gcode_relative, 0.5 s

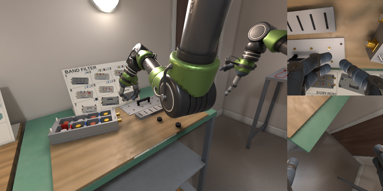R 394 -221 186, 67 -7 -74, 62 -48 62, 126, tips 0 -75 146, 12 74 147, -12 74 147. L 578 234 121, 32 -8 -95, -1 100 -9, 13, tips 0 16 146, 12 -14 146, -12 -14 147. Base. Camera -70 411 404, 86 -34 -38, -39 -92 -6

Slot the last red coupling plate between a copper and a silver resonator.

T2 G91 G1 X-2.4 Y-118.9 Z-0.2 A-0.3 B5.2 C6.0 S12.8
